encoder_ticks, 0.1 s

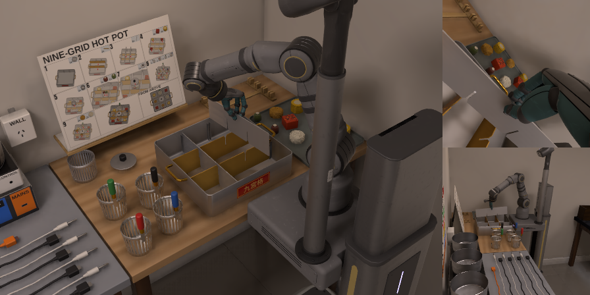R joints -22 14 6 104 -34 92 123, 389 57 174, -15 -9 -98, 1 -100 9, 0, tips 14 33 104, 21 42 105, 5 43 105. Torso joints 519. Base. Camera -680 834 1109, 65 -44 -62, -58 -81 -3
1793,2208,2114,3227,1661,3096,3453,0,14,33,104,21,42,105,5,43,105,519,0,0,2048

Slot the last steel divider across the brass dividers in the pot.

1786,2212,2118,3224,1663,3097,3466,0,17,47,98,18,35,103,4,36,101,519,0,0,2048
